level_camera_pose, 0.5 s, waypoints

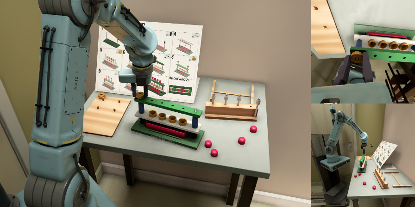R -57 589 809, 0 100 1, 99 0 -11, 28. Base. Camera 736, -2 62 79, 100 3 0
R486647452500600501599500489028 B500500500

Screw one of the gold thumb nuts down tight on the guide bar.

R485647451500600500591500459000
